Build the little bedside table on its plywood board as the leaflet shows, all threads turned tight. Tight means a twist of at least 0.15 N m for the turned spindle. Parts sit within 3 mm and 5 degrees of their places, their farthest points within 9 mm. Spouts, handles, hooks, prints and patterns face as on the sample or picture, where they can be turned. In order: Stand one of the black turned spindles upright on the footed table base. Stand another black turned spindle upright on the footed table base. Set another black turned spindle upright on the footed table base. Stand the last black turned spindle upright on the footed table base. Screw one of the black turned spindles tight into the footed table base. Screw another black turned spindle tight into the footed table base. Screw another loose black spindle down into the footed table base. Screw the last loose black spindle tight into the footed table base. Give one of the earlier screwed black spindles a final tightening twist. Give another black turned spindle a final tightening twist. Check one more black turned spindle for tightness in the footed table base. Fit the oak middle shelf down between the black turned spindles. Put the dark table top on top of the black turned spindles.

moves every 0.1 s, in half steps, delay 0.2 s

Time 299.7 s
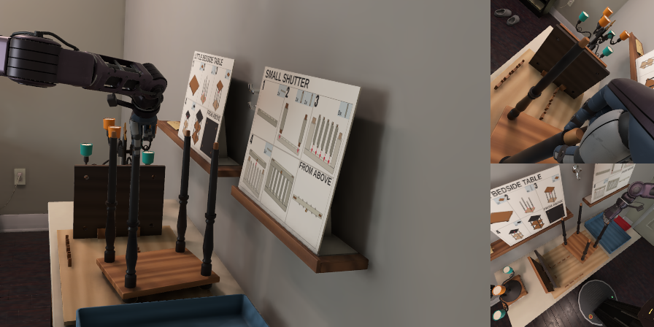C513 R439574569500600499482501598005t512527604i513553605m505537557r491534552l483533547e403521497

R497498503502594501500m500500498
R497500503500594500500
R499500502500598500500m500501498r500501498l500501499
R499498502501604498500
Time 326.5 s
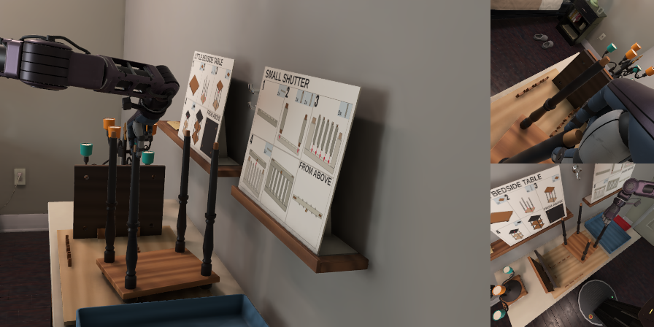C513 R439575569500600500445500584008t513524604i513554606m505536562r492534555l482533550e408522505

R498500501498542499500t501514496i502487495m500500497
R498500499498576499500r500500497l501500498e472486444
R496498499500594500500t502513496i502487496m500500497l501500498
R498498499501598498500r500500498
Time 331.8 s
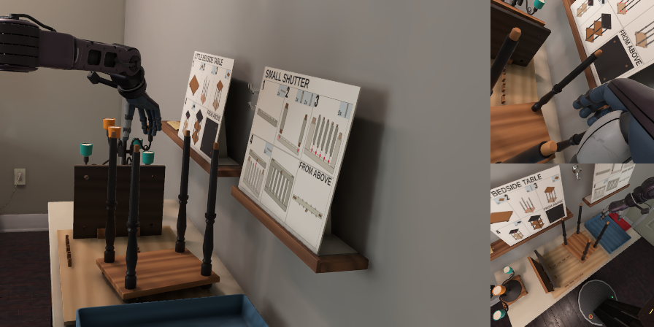C513 R439564569500600500533500595081t512490603i517589604m503587605r490584603l475583588e398514491

R500500500501508517500t500507501i500494501r500496500l500498501
R501500502502508521500t500505501i500498500m500499500r500497500
R501502502502508521500t500508501i500497500m500499500r500495500l500498501
R501502502502508521500t500502500
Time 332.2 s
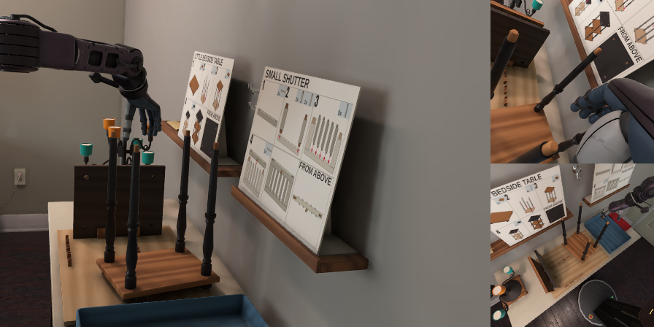C513 R439564569494600501535501594076t512495605i518583606m503584605r490585602l477582589e399515491

R500502500502510521500t500504500m500498500r500495500l500498501
R500502500502510521500t500499499m500497500r500498500l500498501
R500502500502510521500t500503499i500497499m500495500r500495500l500496502
R499502502502508521500t500503500i500497500m500495500r500495500
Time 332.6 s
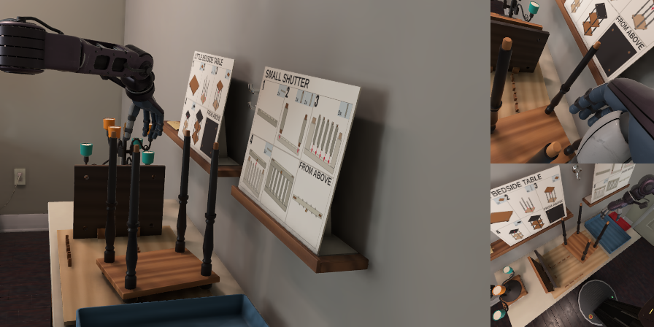C513 R439564569479598503540505591069t512500605i518581606m503583605r490580602l477580590e400515493

R499502502502508521500t500505500i500491500m500489500l500496501
R500502500502508521500t500506500i500495500m500495500r500495500l500496501e507502510
R500502500502510521500i500491500m500495500r500495500l500494500
R502502501502510521500t500505500i500496500m500495500r500495500
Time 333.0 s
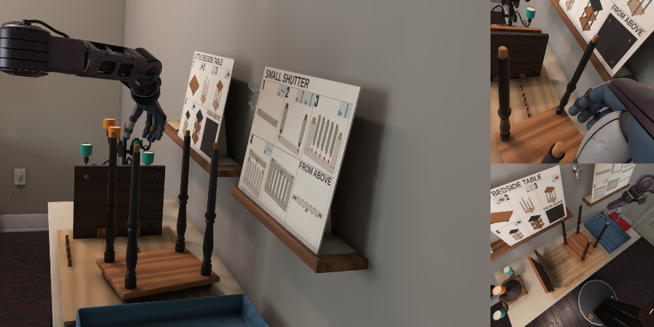C513 R439565569465594507544510589060t512503604i518576606m503576605r490574602l477575591e402516495

R502504501502510521500t500505500i500495500r500495500l500496500
R500502500502508521500t500505500i500495500m500495500r499495500l500497500
R500502500502508521500t500504500i500495500m500495500r499495500l500496500
R499502502501506517500t500504500i500496500m500495500r500496500
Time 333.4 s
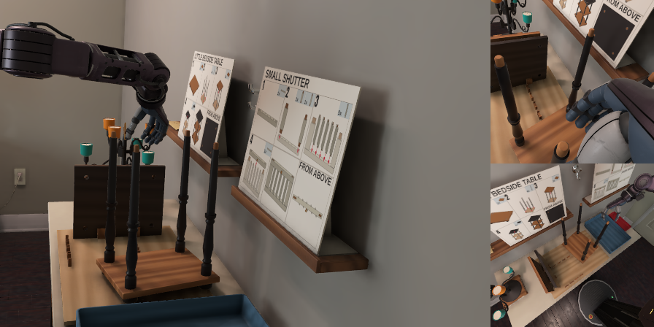C513 R439565569452587511548515586047t512509604i518569606m503569605r490569602l477569592e403517497

R498502501501506513500t500501500i500499500m500499500l500498500
Rt500506500i500496500m500499500
Rt500501500i500498500
Rt500506499i500496499m500497499
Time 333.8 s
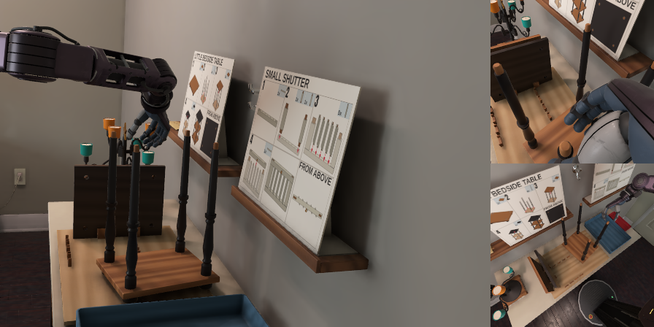C513 R440566569443581514550520584037t512514604i518564606m503564605r490564602l477565592e404519499

R498498501t500499500i500501500m500498500
Rt500499500
hold
R498500501t500501500i500499500m500499500r500498500l500498500
R498520501t500505500i500497500
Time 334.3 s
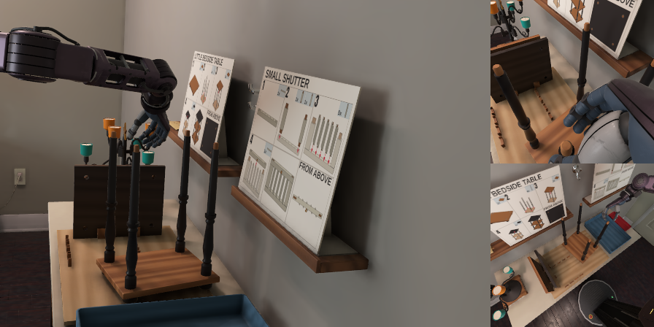C513 R439566569442580515550521584033t512516604i518562605m504562605r490563602l477565592e404519499

R498546501t500502500i500498500m500498500r500498500l500498500
R498560501500498500500t501507499i500495499m500498500e506520508
R498556501t500499500i500500499m500499500
R498538501i500501500
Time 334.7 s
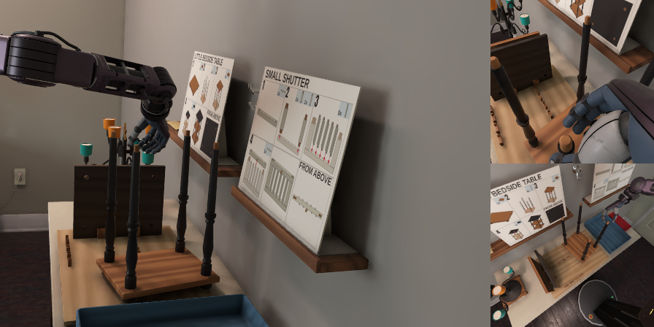C513 R439571569442580515550521584029t513519604i518560605m504561605r490561602l477563592e405521499

hold
hold
Rt500503500i500497500m500497500r500496500l500497500
Rt500504500i500495500m500495500r500495500l500495500
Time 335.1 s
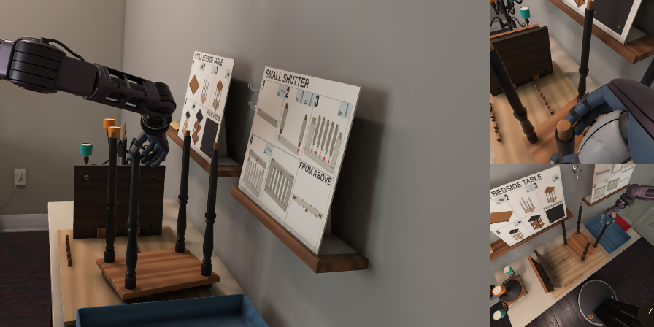C513 R440578569442580514549521584029t512519604i518560605m504560605r490561602l477563592e405523501

Rt500504500i500495500r500495500l500495500
Rt500504500i500495500m500495500r500495500l500495500
Rt500503500i500495500m500495500r500495500l500495500
Rt500503500i500495500m500495500r500495500l500495500
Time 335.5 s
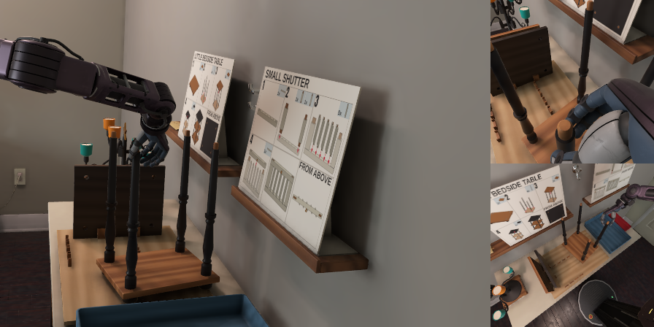C513 R440578569442580514550521584021t513522604i518555605m504556605r490556602l477558592e405523501

Rt500503500i500500499m500501500r500495500l500495500
Rt500504499i500496499m500498499r500495500l500495500
Rt502522492i499487496m500493497
Rt505535482i499478492m500488495
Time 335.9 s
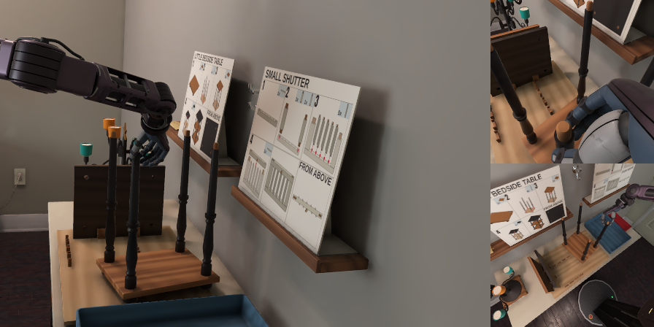C513 R440578569442580514550521584017t513524604i518554605m503554606r490550602l476552592e405523501

Rt506539476i499475488m501486494
hold
Rt508538476i497475487m501483492r500498500l500498500
hold
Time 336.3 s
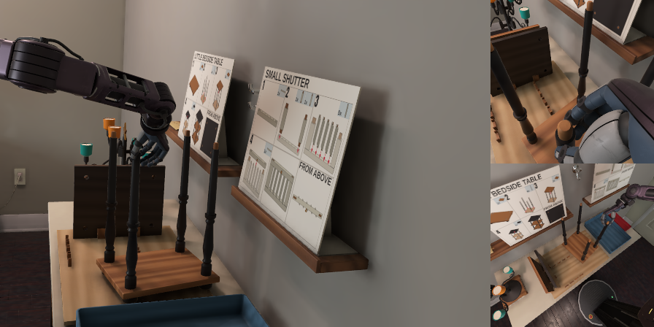C513 R440578569442580515550520584012t511528603i519552606m503554606r490547602l476549592e405523501

Rm500482492
hold
R498500501499504502500
R498500499499518502500
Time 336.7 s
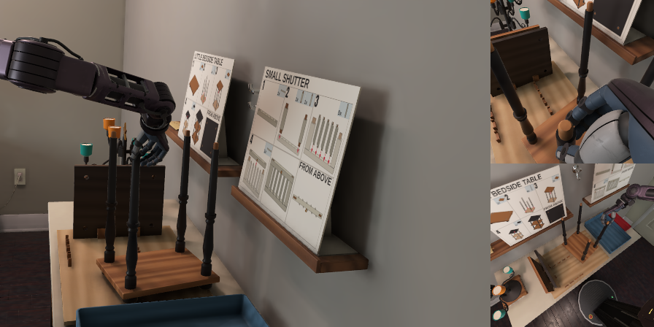C513 R439578569442580515550520584012t510529603i518552606m503555606r490545602l476547592e405523500

R498500499499528502500
R498500499500534500500
R496500499500534500500
R496500499498534499500
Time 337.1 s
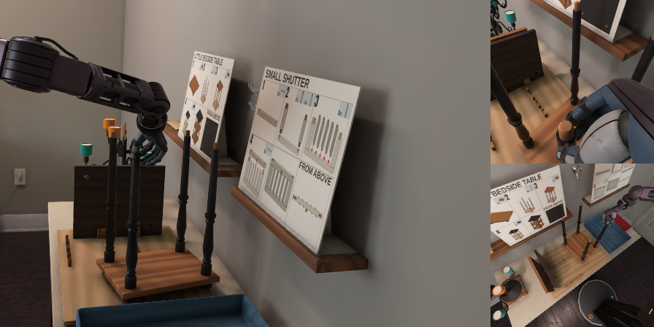C513 R439578569444580522560520578012t510528603i518552605m502554606r490545602l476547592e404523498

R498500499498534501500
R498500499498534501500
R498500499499534502500t511538476
R498502499499536502500e486482484
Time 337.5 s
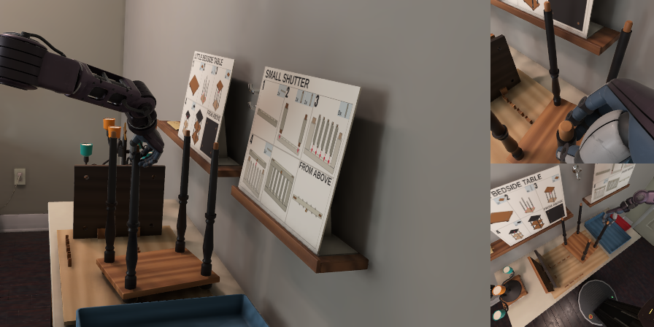C513 R439578569451580534576520562012t510528603i518552605m502554606r490545602l476547592e400521492

R496500499499536502500
R496500499498534501500
R496500499499534502500
R496500499499534502500
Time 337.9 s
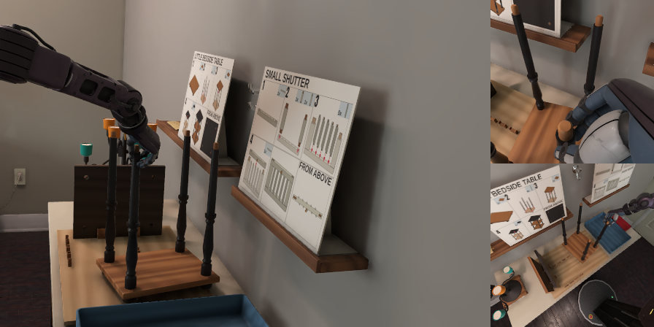C513 R439578569460580545588520542012t512528604i518552605m502554606r490545602l476547592e397518489

R496500501499534502500
R496500501499536502500
R496500501499536502500
R496500501499536502500
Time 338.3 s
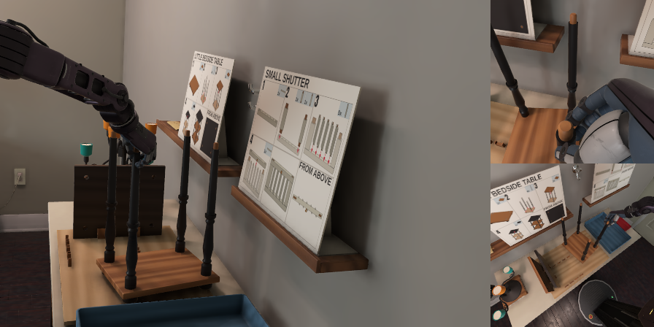C513 R439578569471580552596520522012t511528603i518552605m502554606r490545602l476547592e395516487

R496500501499536502500
R496500501499536502500
R496500501499534502500e502502501
R498502501500534500500
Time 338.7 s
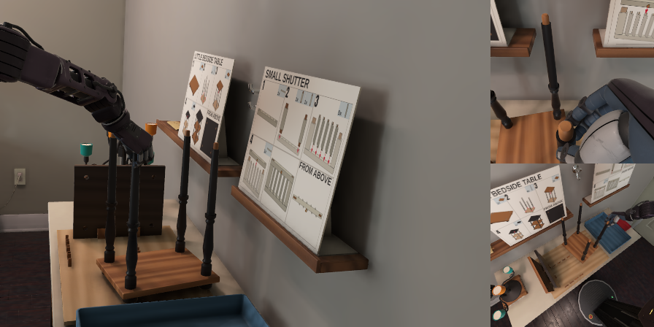C513 R439578569484580558598520499012t510528603i518552605m502554606r490545602l476547592e394518486

R498502501500536500500t513537477i498474487m502481491
R498500499499536502500
R498500499499532502500
hold
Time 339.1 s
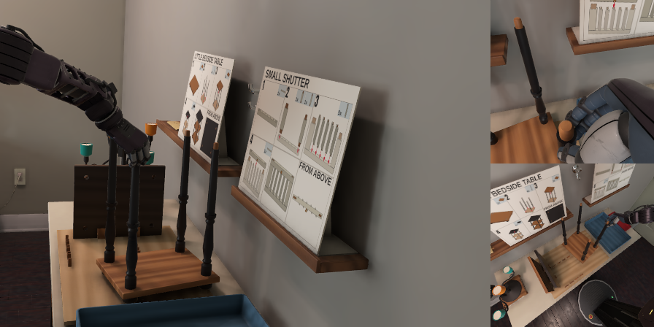C513 R439578569498580560595520476011t509529603i519551606m503555606r490545602l476547592e395519487

hold
R499500502502502501500t515537477i497474486m500480490
hold
hold
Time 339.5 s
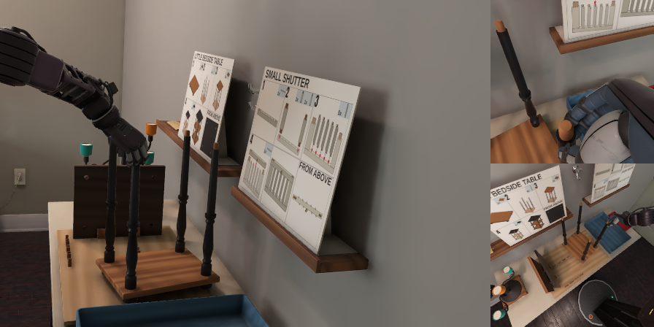C513 R439578569504580560592520466011t509529603i519551606m504555606r490545602l476547592e397520488

R500500500t514534481i497477488m502484492
Rt506515495i498490497m502493498
Rt500499500i500501500m501501500r500501500l500501500
Rt500497500i500503500m500503500r500503500l500503500
Rt500496500i500504500m499505500r500505500l500505500
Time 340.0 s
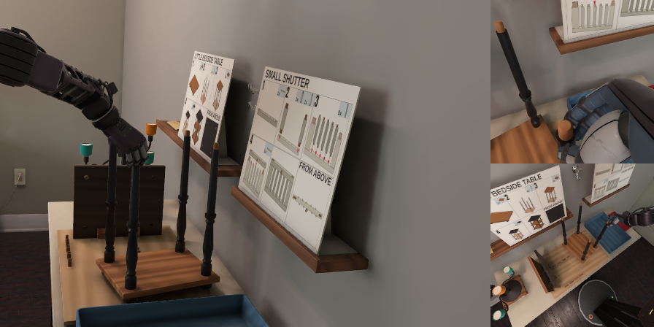C513 R439578569504580560592521466012t509528603i519552606m502555606r490545602l476547592e397520488

Rt502488500i500511499m500511499r500513500l500513500
Rt503488500i499509499m501506499r500511500
Rt503491501r500509500l500509500
Rt502498501i499501500r500507500l501507500
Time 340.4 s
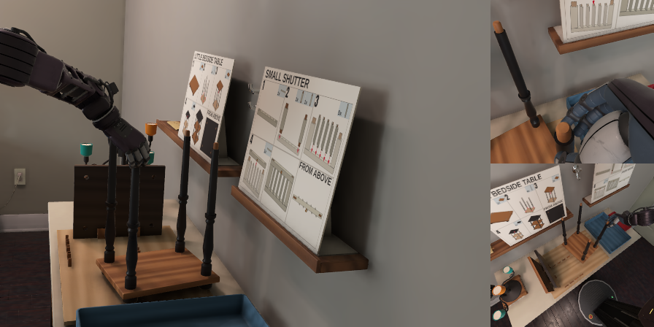C513 R439578568504580560592521466028t510520603i519560606m502562606r490554602l476556592e397520488

hold
hold
hold
R499500504498490499500
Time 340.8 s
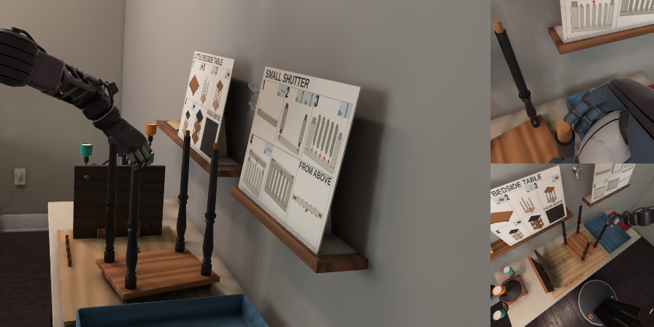C513 R439578569504580560592521466035t512515604i518563605m503563605r490562602l477565592e397520488

R499500502498480499500t501501500m501499500l500499500
R501500502500468500500
R501498502500462500500t500502500m501500500r500499500e487488486
R501498502500458500500t500501500m500499500
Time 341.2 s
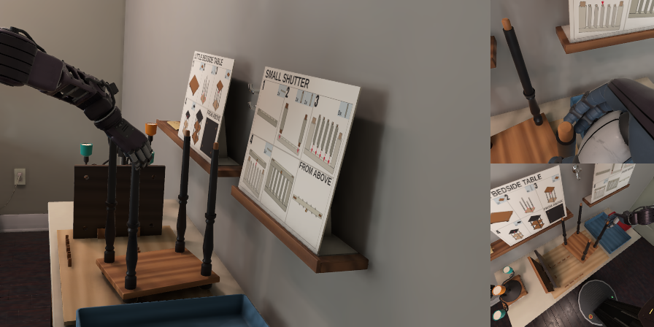C513 R439578569499580560594521474034t512516604i518562605m503563605r490563602l477565592e396519488

R501500502500458500500t500501500m499500500
R501500502500458500500i499499500m500499500
R501500502500458500500t500501500
R501498502501458498500t499500500m500499500
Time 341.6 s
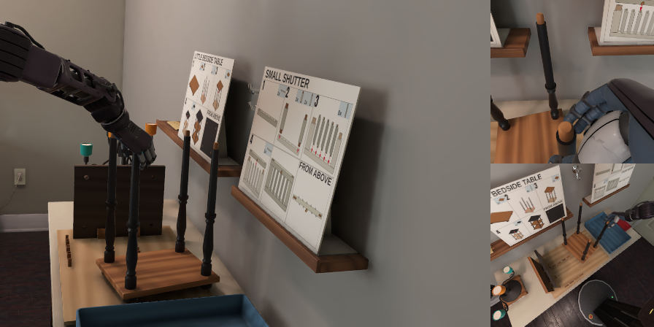C513 R439578569482580557598521501033t513517604i518562605m503562605r490562602l477564592e395517486

R501500504501458498500t500501500l500499500
R501500504499458498500t500499500
R501500504498458499500t500501500r500499500
R499498504500458500500t501500500
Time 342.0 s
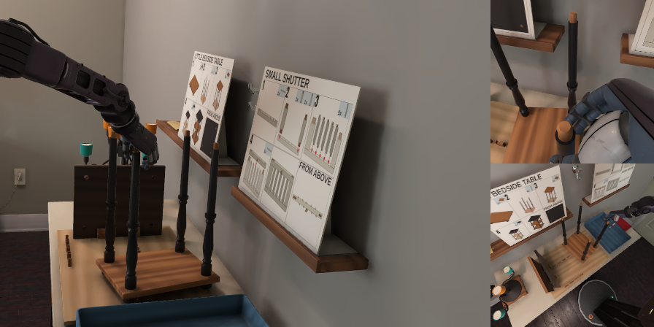C513 R439578569467580550594521528031t512518604i517562605m503561605r490562602l477564592e396516487

R498498506500458500500t500501500
R498498506500458500500i500499500m500499500
R498500506500458500500t500501500m500500501l500499500
R498500506500458500500m500499500
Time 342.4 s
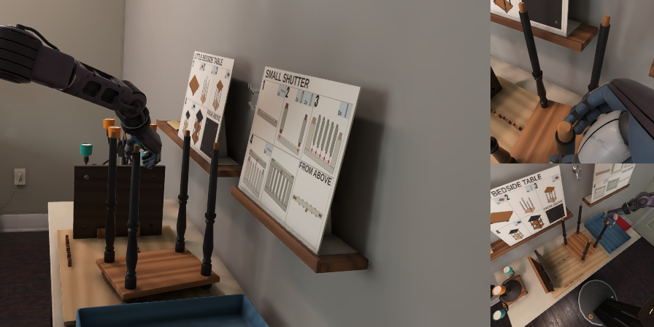C513 R439578569455580539582521553031t513518604i517561605m503561605r490561602l477563592e398518490

R498500506501458498500t500501500
R499498504501460498500t499500500
R497498503500464500500t500499500
R497498503500470500500t500499500
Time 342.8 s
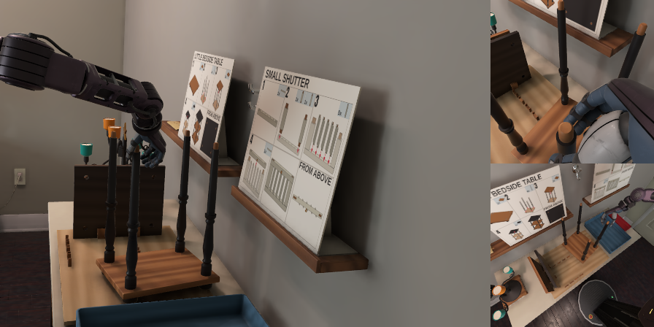C513 R439578569446580525565520574029t513519604i517561605m503560605r490561602l477562592e402522495

R497500503500480500500
hold
R498500501498496499500t500501500
hold
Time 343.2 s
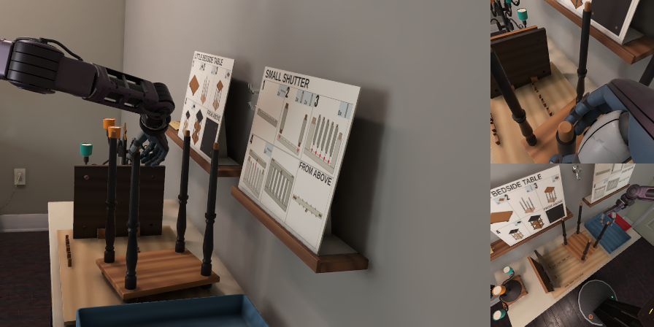C513 R440578569442580516550520584030t512518604i517561605m503560605r490561602l477562592e405524500

Rt500505500i500495500m500495500r500495500l500496500
Rt500505500
Rt500505500i500495500m500495500r500495500l500496500
Rt500504500i500495500m500495500r500495500l500495500
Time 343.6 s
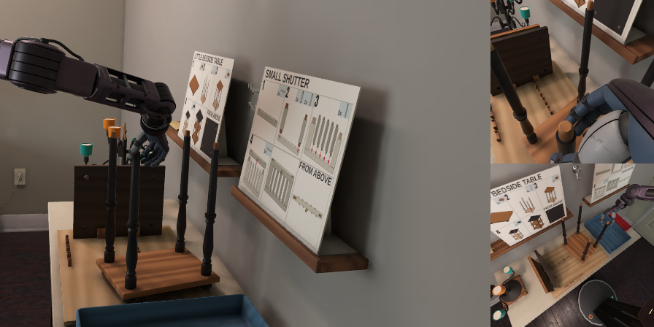C513 R439578569442580514549521584025t512520605i517558605m503558605r490559602l477560592e405524501

Rt500504500i500495500m500495500r500495500l500495500
Rt500504500i500495500m500499500r500495500l500494500
Rt500501500i500498500m500499500r500494500l500494500
Rt502517494i500492497m500495498
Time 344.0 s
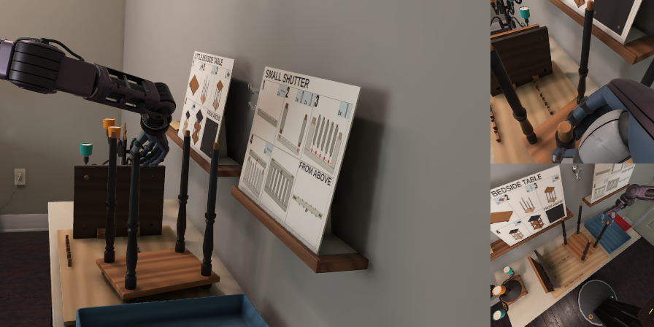C513 R440578569442580514550521584016t513524605i517553606m503554606r490553602l477555592e405524501

Rt504533484i500483493m501490496
Rt504534482i499482492m501489495
Rt504530485i499483493m501488495r500499500l500498500
hold
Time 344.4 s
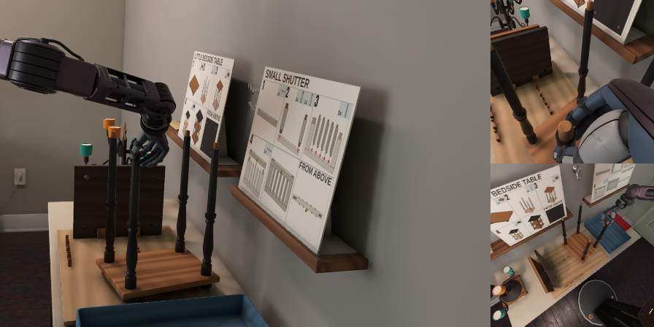C513 R440578569442580514550521584013t513527604i519552605m504554606r490548602l477550592e405524501

R497498503500500500500t504531484i500481492m500487495
Rt504529486i498483493
hold
Rt506533482i497482492m501486494
